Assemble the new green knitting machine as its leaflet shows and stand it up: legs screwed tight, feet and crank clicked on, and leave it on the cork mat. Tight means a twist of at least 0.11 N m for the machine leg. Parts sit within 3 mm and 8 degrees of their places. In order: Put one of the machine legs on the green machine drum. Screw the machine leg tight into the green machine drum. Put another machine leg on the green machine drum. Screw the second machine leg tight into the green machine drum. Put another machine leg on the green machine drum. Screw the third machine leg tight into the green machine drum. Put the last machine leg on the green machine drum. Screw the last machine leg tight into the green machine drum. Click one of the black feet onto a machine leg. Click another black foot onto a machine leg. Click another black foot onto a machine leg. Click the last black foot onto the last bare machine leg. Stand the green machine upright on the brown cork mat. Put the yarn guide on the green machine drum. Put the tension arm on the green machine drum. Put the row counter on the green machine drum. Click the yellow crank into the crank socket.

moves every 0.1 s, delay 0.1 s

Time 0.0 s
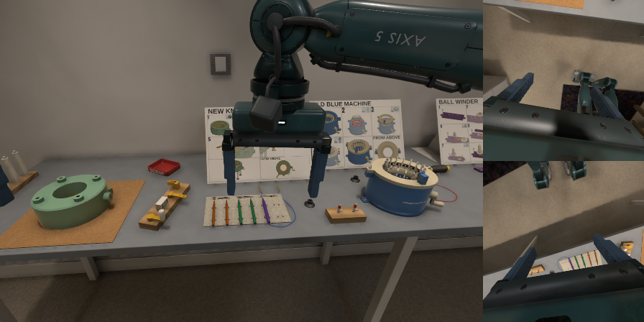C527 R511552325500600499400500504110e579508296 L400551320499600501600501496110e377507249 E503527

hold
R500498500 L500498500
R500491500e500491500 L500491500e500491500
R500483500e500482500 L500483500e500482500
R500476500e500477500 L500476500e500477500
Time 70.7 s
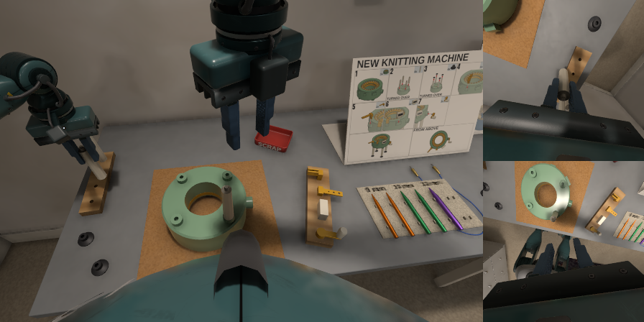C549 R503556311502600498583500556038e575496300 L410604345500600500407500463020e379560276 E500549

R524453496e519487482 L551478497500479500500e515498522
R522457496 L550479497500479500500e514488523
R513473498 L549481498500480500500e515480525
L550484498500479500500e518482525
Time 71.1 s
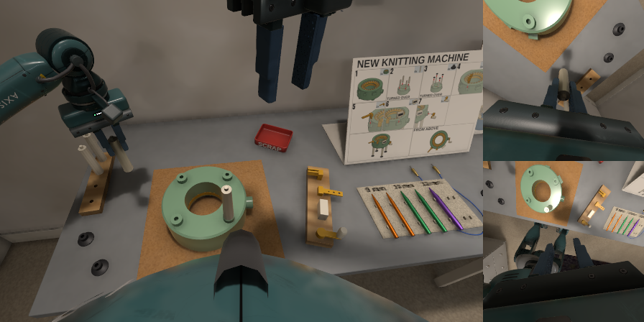C549 R512537310502600498583500556038e583490293 L431595344499600500422500437020e386559285 E500549

R501500500 L552487497500479500500e522484526
L553491497500479500500e524484525
R500500500 L552495497501479500500e527487524
L552499497500479500500e532495523
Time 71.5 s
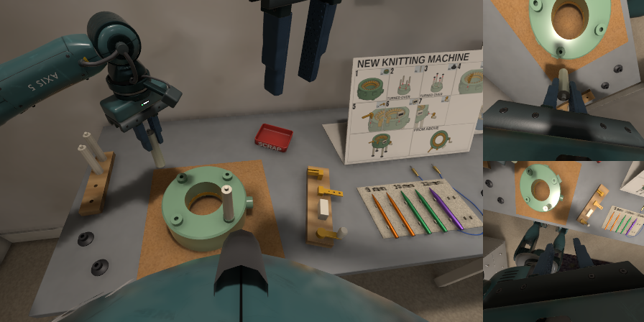C549 R513536310502600497583500556038e584489292 L454590342500600500445500417020e394551296 E500549

L553502497500479500500
L554503497500479500500
L555503497501479500500
L552504497501480500500
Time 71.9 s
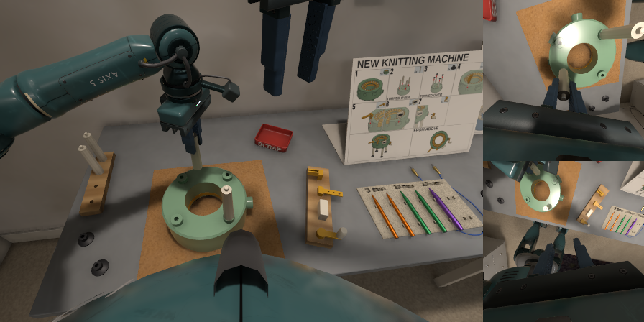C549 R513536310502600497583500556038e584489292 L476591341500600500473499404020e410551306 E500549

L538511498501485500500
L523518499500491500500
L511514499500496499500
hold
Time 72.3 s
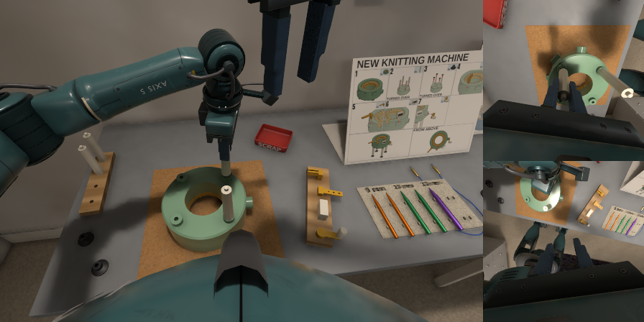C549 R513536310502600497583500556038e584489292 L491596341499600500491499400020e424553310 E500549

L500500500
hold
hold
L499499501
L499499502
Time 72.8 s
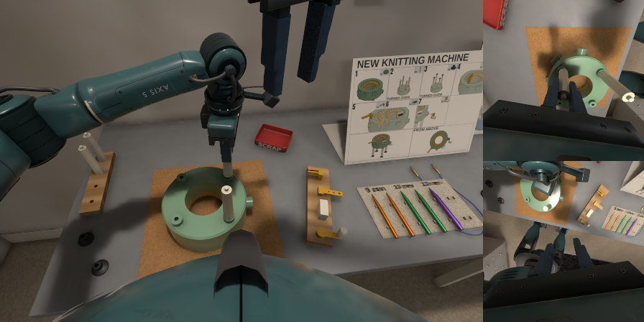C549 R513536310502600497583500556038e584489292 L491597341500600500492500400020e424554310 E500549

L499498503
L500498503500500499500
L500500502
L500503501
